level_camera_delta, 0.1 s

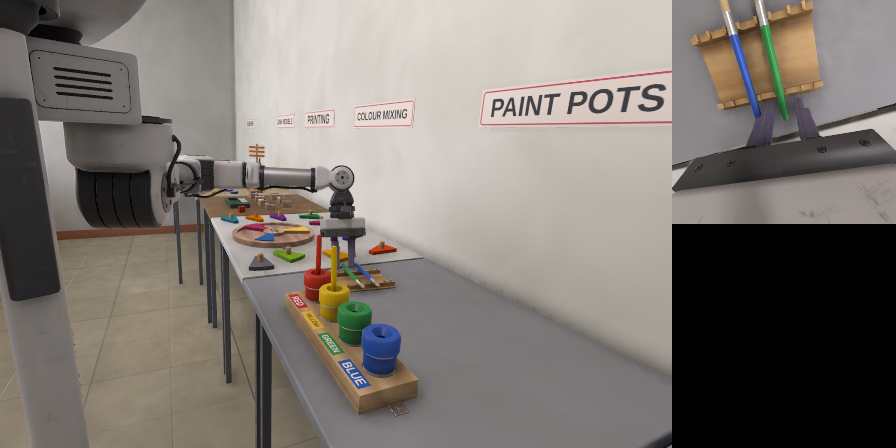R 36 323 907, 8 97 -25, -95 0 -31, 30. Base. Camera 1130, 1 23 97, 100 -5 0

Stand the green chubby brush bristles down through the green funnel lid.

R500503500 B500500500
